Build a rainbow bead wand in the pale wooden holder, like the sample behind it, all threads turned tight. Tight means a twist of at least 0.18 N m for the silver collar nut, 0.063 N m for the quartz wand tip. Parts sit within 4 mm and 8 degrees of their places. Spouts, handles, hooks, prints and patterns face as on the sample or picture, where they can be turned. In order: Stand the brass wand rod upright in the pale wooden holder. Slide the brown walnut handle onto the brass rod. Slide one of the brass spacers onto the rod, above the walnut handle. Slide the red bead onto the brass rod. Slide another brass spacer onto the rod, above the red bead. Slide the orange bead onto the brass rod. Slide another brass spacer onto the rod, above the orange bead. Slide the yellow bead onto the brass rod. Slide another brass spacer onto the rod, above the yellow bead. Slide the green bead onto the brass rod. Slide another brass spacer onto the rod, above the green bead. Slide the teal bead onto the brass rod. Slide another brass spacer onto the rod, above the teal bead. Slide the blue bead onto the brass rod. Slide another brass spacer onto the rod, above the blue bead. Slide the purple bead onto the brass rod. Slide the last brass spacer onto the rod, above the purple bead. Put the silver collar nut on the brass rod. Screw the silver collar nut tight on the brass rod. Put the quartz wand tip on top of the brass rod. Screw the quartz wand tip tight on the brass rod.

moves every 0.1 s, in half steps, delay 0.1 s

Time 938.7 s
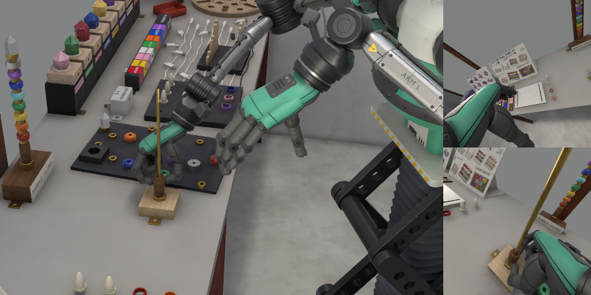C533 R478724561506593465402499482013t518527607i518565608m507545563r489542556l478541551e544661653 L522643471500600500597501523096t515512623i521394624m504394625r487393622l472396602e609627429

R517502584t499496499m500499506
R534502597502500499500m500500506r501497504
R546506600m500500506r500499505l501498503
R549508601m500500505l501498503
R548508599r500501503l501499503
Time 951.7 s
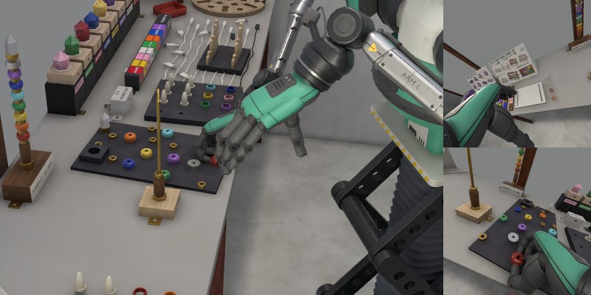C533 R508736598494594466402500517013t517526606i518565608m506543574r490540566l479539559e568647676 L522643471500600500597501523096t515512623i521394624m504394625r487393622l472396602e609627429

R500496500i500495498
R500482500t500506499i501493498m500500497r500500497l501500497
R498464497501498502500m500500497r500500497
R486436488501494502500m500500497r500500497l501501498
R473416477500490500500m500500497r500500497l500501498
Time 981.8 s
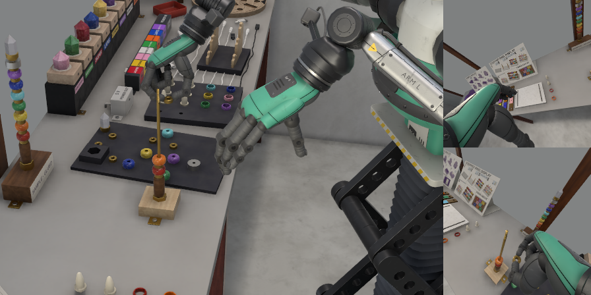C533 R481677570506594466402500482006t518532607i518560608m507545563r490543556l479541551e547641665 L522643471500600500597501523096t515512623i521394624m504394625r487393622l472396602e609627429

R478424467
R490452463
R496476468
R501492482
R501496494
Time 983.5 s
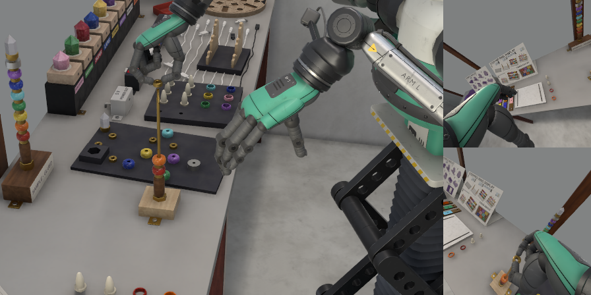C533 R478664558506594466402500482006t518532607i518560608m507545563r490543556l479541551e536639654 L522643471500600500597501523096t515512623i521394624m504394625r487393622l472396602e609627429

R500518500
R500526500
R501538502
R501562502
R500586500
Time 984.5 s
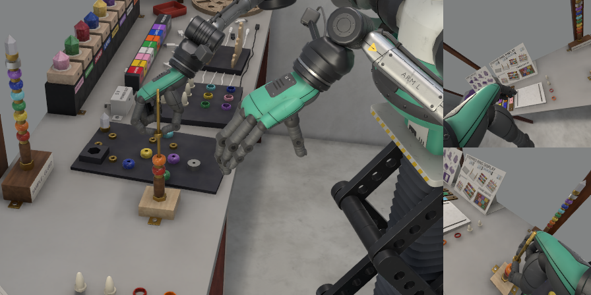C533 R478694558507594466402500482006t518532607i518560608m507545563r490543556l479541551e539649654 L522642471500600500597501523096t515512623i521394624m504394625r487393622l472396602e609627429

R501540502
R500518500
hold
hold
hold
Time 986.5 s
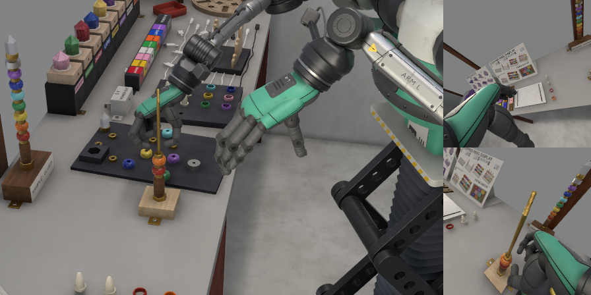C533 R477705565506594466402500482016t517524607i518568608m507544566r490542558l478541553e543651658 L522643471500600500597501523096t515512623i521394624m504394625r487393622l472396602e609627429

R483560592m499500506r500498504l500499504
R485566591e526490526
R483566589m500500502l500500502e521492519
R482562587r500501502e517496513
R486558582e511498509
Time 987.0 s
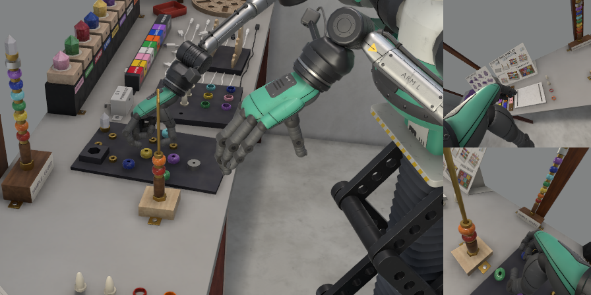C533 R471722591507594466402500482024t516520606i516574607m506544574r490539564l478539559e552648666 L522642471500600500597501523096t515512623i521394624m504394625r487393622l472396602e609627429

R490544564501500502500
R492528543
R495512521
hold
hold
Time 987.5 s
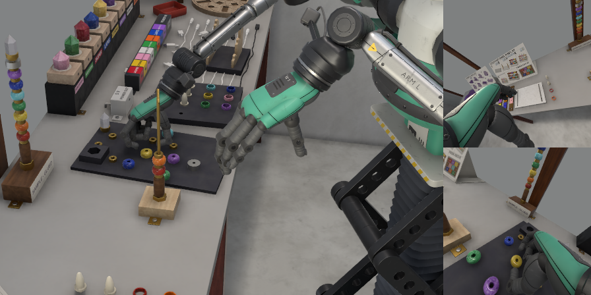C533 R469730603506594466402500482024t516520606i516574607m506544574r490540566l478539559e553648667 L522642471500600500597501523096t515512623i521394624m504394625r487393622l472396602e609627429

hold
R500500500
hold
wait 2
R496512501t501504500i501495500
R493524500
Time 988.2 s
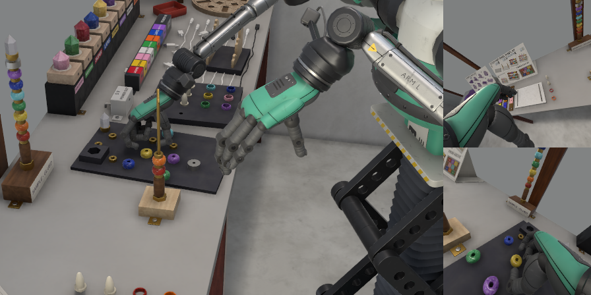C533 R469731603506594466402500482023t516520606i517573607m506544574r490540566l478539559e552649667 L522643471500600500597501523096t515512623i521394624m504394625r487393622l472396602e609627429

R494528499i501495500
R496520498t500502500i500495500
R497510500t500502500i500495500
R500504500t500502500i500495500
Rt501503500i501495500
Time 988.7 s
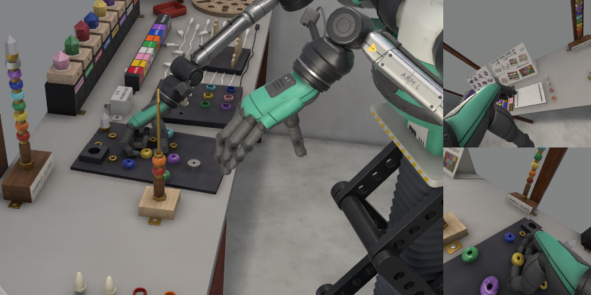C533 R468736603506594466402500482014t517525606i518565608m506544574r490540566l478539559e551651665 L522643471500600500597501523096t515512623i521394624m504394625r487393622l472396602e609627429

Rt501504500i501495500
Rt500501500i500499500
Rt499502499i500498498m500500499r500500499l501500499
Rt500505498i501495497m500500497r500500497l501500497
R500498500
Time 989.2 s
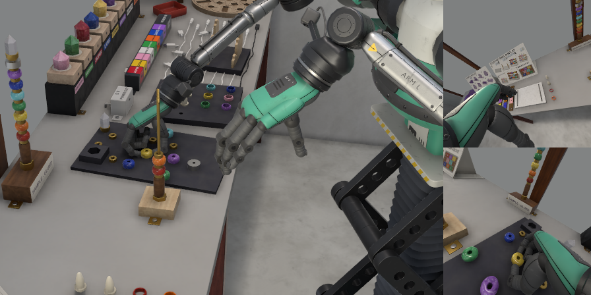C533 R468736603506594467402500482011t517527606i518564607m507544573r490540564l479539558e551651665 L522643471500600500597501523096t515512623i521394624m504394625r487393622l472396602e609627429

R500484500t500506498i501493497m500500497r500500497l501500497
R500464497m500500497r500500497l500500498
R503436488m500500497l500500498
R506416474m500500497r500500497l500500498
R508404460
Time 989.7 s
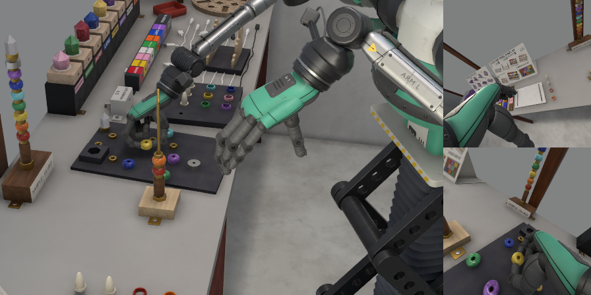C533 R468727601506594467402500482010t517528606i518564608m507544568r490540561l479539555e552649667 L522643471500600500597500523096t515512623i521394624m504394625r487393622l472396602e609627429

R512402452m500500497r500501497l500501498
R514402448
R513402446m500500497l500501498
R513402446m500501498r499501499l500501499
R513402446e482478493
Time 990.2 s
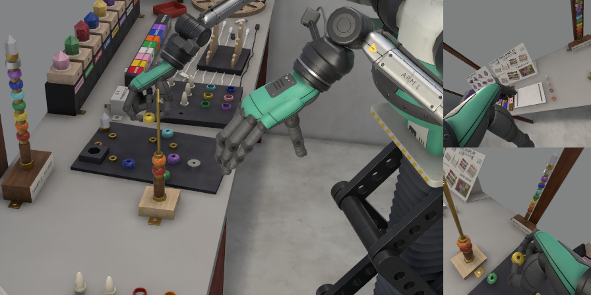C533 R471702589506594467402500482010t517529606i518564608m507544564r491541557l479541552e553643669 L522643471500600500597501523096t515512623i521394624m504394625r487393622l472396602e609627429

R512402449499500498500
R512402449m500501499r500501499l500501499
R513402446
R513404446
R513416441
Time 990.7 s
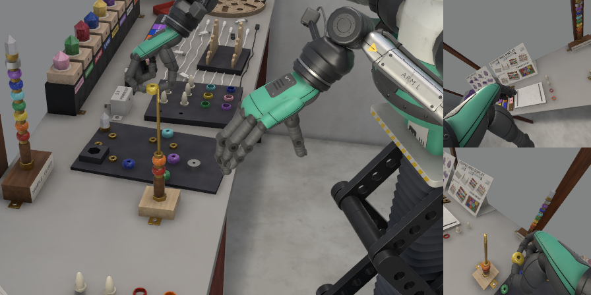C533 R475674574506594466402500483011t517529606i518564608m507545562r490542556l478542551e545638664 L522643471500600500597501523096t515512623i521394624m504394625r487393622l472396602e609627429

R512430439
R510456446
R506476461
R503492478
hold
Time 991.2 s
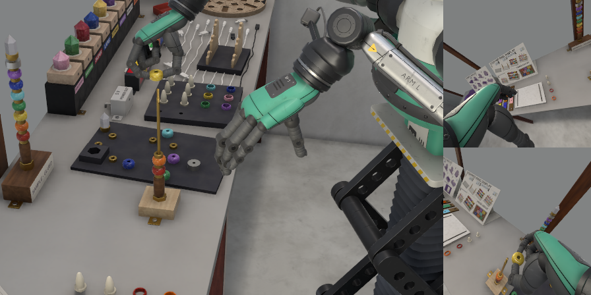C533 R477663562506594467402500482011t517529606i518564608m507545562r490542556l478542551e539637657 L522643471500600500597501523096t515512623i521394624m504394625r487393622l472396602e609627429

hold
hold
hold
R502500499
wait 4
R501498492
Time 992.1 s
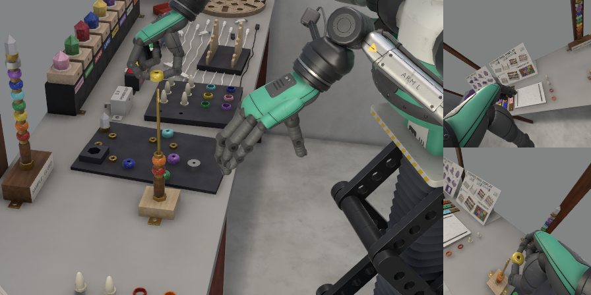C533 R478663562506594466402500482011t517529606i518564608m507545562r490542556l478542551e538637657 L522643471500600500597501523096t515512623i521394624m504394625r487393622l472396602e609627429

R503500483
R503502478
R503504480
R502508489
R500512497e501498502
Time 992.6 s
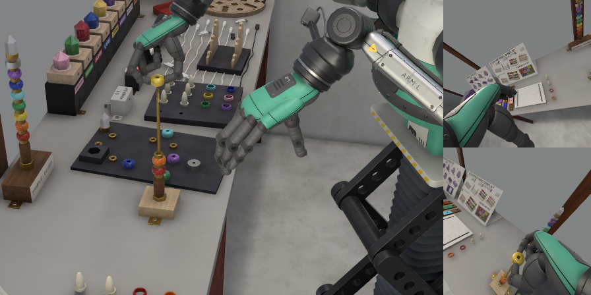C533 R478664558506594466402500482011t517529606i518564608m507545562r490542556l478542551e536638654 L522643471500600500597501523096t515512623i521394624m504394625r487393622l472396602e609627429

R501514502
R501516502
R502524499
R500534500
R500558500
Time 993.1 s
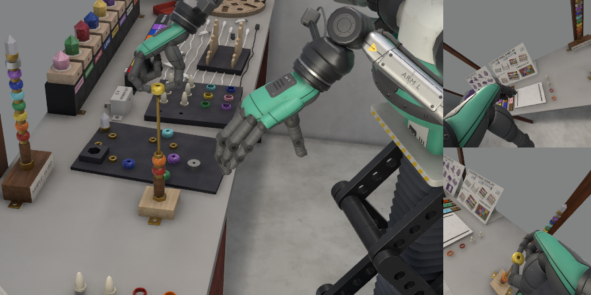C533 R478669558506594466402500482011t517529606i518564608m507545562r490542556l478542551e536639654 L522643471500600500597501523096t515512623i521394624m504394625r487393622l472396602e609627429

R498582501
R500598500
R500598500
R500594500e507526500
R500584500
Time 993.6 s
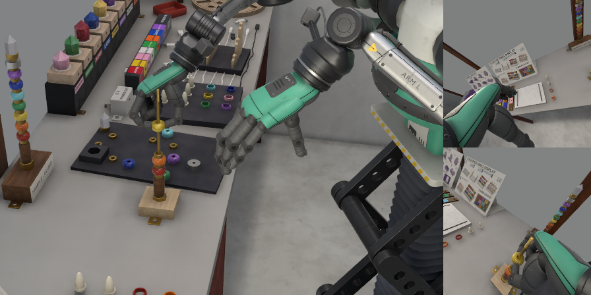C533 R478691558506594466402500482011t517529606i518564608m507545562r490542556l478542551e538646655 L522643471500600500597501523096t515512623i521394624m504394625r487393622l472396602e609627429

R500560500
R501538502
R500516500
hold
hold
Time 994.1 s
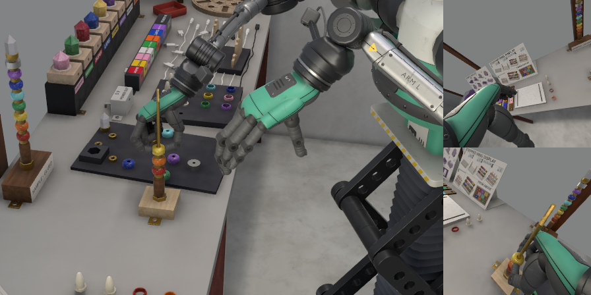C533 R478703558506594466402500482011t517529606i518564608m507545562r490542556l478542551e539650654 L522642471500600500597501523096t515512623i521394624m504394625r487393622l472396602e609627429

hold
Rt500502499i501496499
R501496502t500501500i500499500
R501496504t500499500i500501500
R497496510t500498500i500501500
R497498522t500497500i500502499
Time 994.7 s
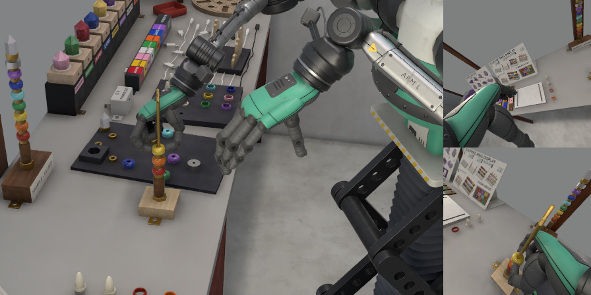C533 R478703558506594466402500482013t517528607i517566608m507545562r490542556l478542551e540650655 L522643471500600500597501523096t515512623i521394624m504394625r487393622l472396602e609627429

R494500539t500497500i500502499
R493512565500504500500t499495499i499505499m500499504r500500503l500498503
R491526586500508500500t499497499m500499506r500499504
R492542600500512500500m500500506r500498508l501498506
R493550602500516500500m500500506l501500504
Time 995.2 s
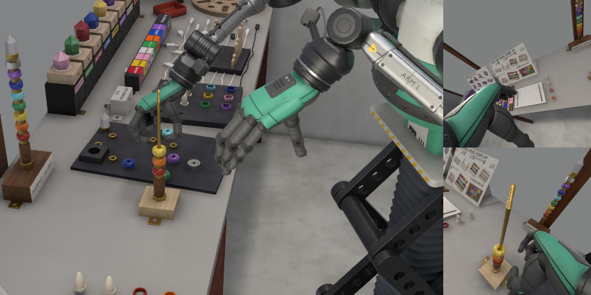C533 R476705570505594466401500485020t517522606i517570607m507544566r490542558l478540553e545648661 L522643471500600500597501523096t515512623i521394624m504394625r487393622l472396602e609627429

R493554602500516500500m500499505l501500502
R492554600500516500500m500499504r500500502l500500502e536484528
R492556600500516500500r500500502e529484523
R493554599500516500500l500500502
R493554599500516500500m500500501
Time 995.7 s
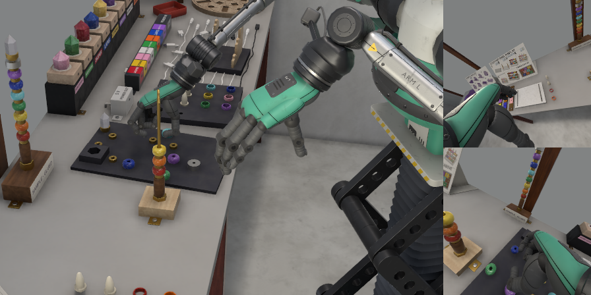C533 R473720599500594465400500500020t517522606i517571607m507544573r490540566l478540558e556644671 L522643471500600500597501523096t515512623i521394624m504394625r487393622l472396602e609627429

R493548592500514500500
R495538571l500499501
R497526547
R498512524
hold
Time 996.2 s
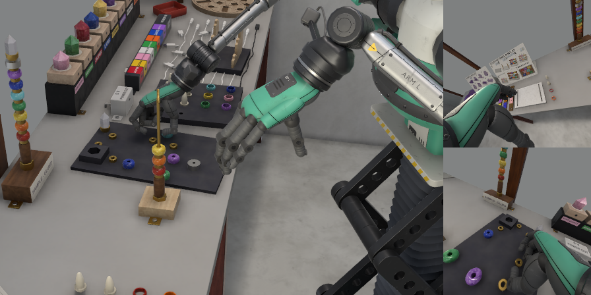C533 R472730617497594465400500508020t517522606i517571607m506544574r490540566l478539560e559644673 L522642471500600500597501523096t515512623i521394624m504394625r487393622l472396602e609627429

R500500500l501500500
hold
hold
R500500500
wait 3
R496512501t500502500i500498500
R494522502t501505500i501496500
R494524502i501496500
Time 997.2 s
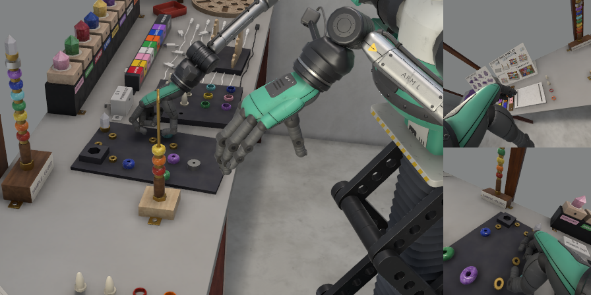C533 R471731618497594466400500508020t517523606i517571607m506544574r490540566l479539560e559644672 L522643471500600500597501523096t515512623i521394624m504394625r487393622l472396602e609627429

R497516500i500496500
R498508501t500502500i500496500
R500502500i500496500
R500500500t500502500i500496500
Rt500503500i500496500
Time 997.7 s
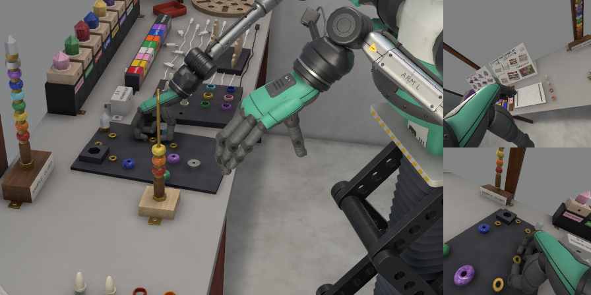C533 R470735618497594466400500508011t517528606i518564607m507544574r490540566l479539560e558646671 L522643471500600500597501523096t515512623i521394624m504394625r487393622l472396602e609627429

Rt500504500i500496500
R500500500i500496500
Rt500503500i500495500
Rt500500499i500499500
Rt501502498i501497498m500500498r500500498l500500499
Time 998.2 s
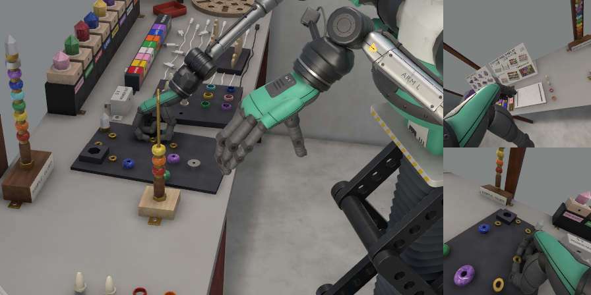C533 R470735618497594466400500508005t517531607i518559608m507544574r490540566l479539560e558646671 L522643471500600500597501523096t515512623i521394624m504394625r487393622l472396602e609627429

R500500500t501505497i501495497m500500497r500500497l500500497
R500486500i501495497m500500497r500500497l501500497
R500466497t500506498i501493497m500500497r500500497
R501440484500498500500t500506497m500500497r500500497l501501497
R504422468500494500500m500500497r500500497
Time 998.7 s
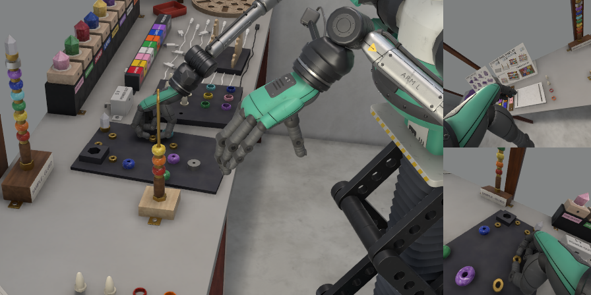C533 R470731618497594466400500508005t518532607i518560608m507544570r490540562l479539556e559644672 L522643471500600500597500523096t515512623i521394624m504394625r487393622l472396602e609627429

R505414449500490500500m500500497r500500497l500500498
R507414438500490500500m500500497r500500497l500500498
R506414434500490500500
R508414432500490500500m500500497r500501498l500501498
R506414431500490500500
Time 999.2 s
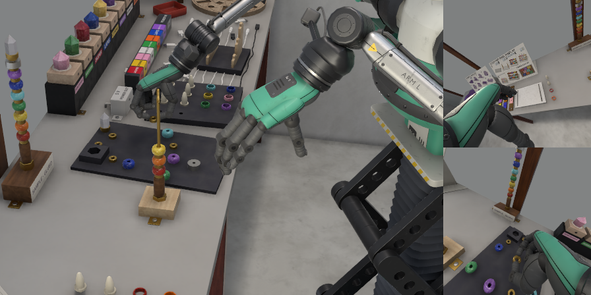C533 R472709604500594466400500500005t518532607i518560608m507544566r490540558l479540553e559639673 L522643471500600500597501523096t515512623i521394624m504394625r487393622l472396602e609627429

R506416431500490500500
R505414432500490500500m500501499r499501499l500501499e472488486
R508414432499490498500
R508414432499490498500
R508416432500490500500r500502499
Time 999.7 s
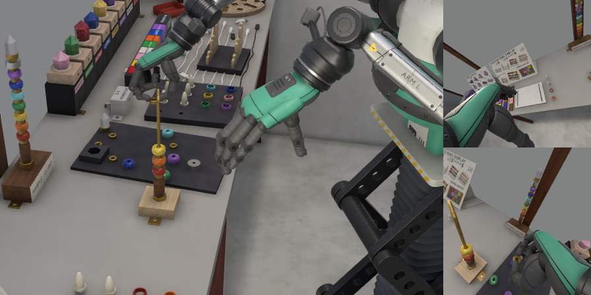C533 R474689588502594466400500492005t518532607i518560608m507545563r490541557l478541551e554637671 L522642471500600500597501523096t515512623i521394624m504394625r487393622l472396602e609627429

R506414434500490500500
R508418432500490500500
R508428430500492500500
R508442430500494500500
R507462442
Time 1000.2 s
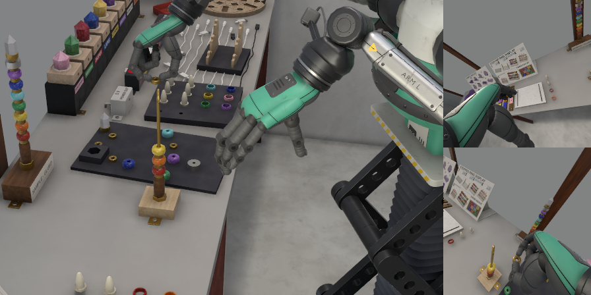C533 R477667569505594467401500484005t518532607i518560608m507545563r490543556l478541551e541636660 L522643471500600499597501523096t515512623i521394624m504394625r487393622l472396602e609627429

R505480459
R503494480
R502498493
hold
hold
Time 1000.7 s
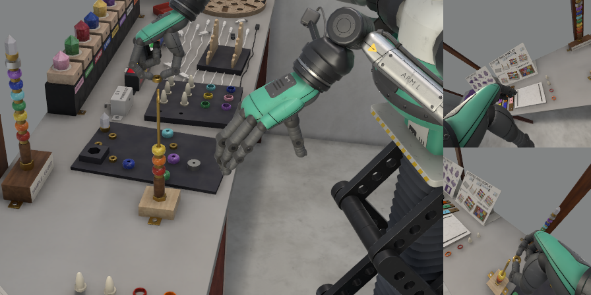C533 R478663561506594467401500483005t518532607i518560608m507545563r490543556l478541551e538637656 L522643471500600500597501523096t515512623i521394624m504394625r487393622l472396602e609627429

hold
hold
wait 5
R501500492
R501500484
R501502482
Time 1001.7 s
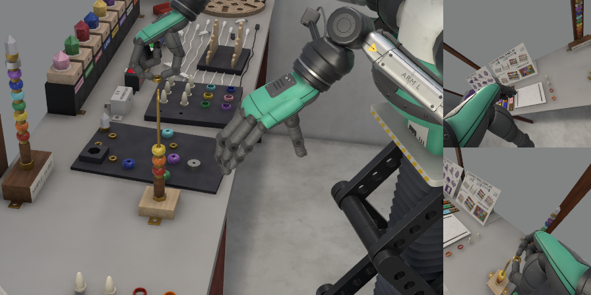C533 R478663561506594467401500483005t518532607i518560608m507545563r490543556l478541551e537637656 L522643471500600500597501523096t515512623i521394624m504394625r487393622l472396602e609627429

R501504484
R501508492
R500510497
R502514499
R502516499e504498505
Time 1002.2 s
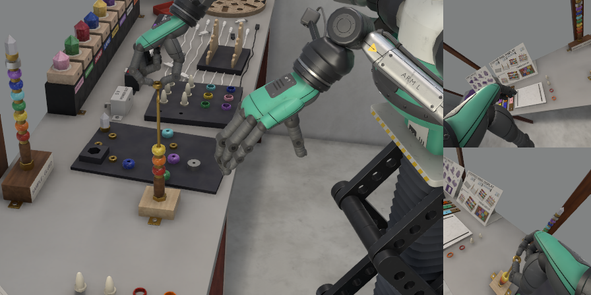C533 R478665558506594467401500483005t518532607i518560608m507545563r490543556l478541551e536638654 L522643471500600500597501523096t515512623i521394624m504394625r487393622l472396602e609627429

R501522502
R501528502
R500552500
R500574500
R500588500
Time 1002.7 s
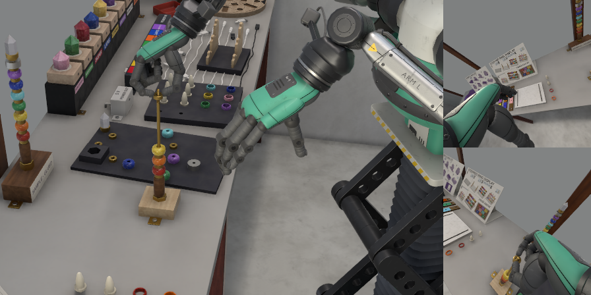C533 R478672558506594467402500483005t518532607i518560608m507545563r490543556l478541551e537639655 L522643471500600500597501523096t515512623i521394624m504394625r487393622l472396602e609627429

R500590500
R500584500
R500574500
R500552500
R500532500e500504500
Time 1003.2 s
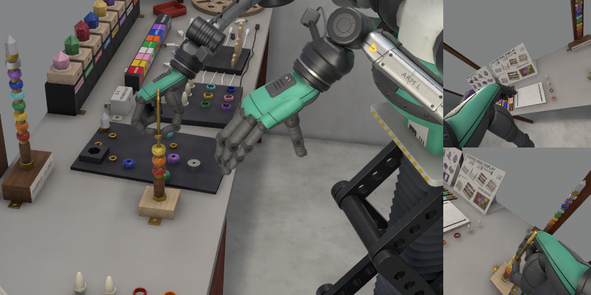C533 R478694558506594467402500483005t518532607i518560608m507545563r490543556l478541551e539647655 L522643471500600500597501523096t515512623i521394624m504394625r487393622l472396602e609627429

hold
R500502500
hold
hold
Rt500504498i501494497
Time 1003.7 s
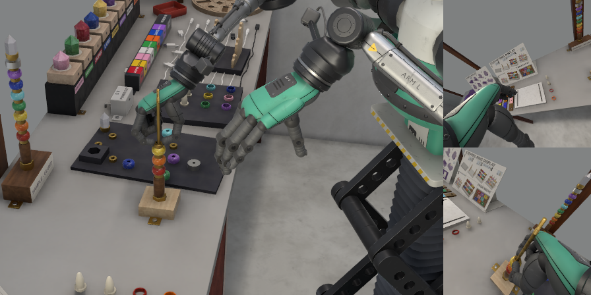C533 R478698558506594467401500483005t518532607i518560608m507545563r490543556l478541551e539648654 L522642471500600500597501523096t515512623i521394624m504394625r487393622l472396602e609627429

R498498501t500501499i500498499
R499496506t500499500i500501500
R498496511t500498500
R497498522t500497500i500503500
R496504535t499494501i499507500m500499504r500499502l500499502
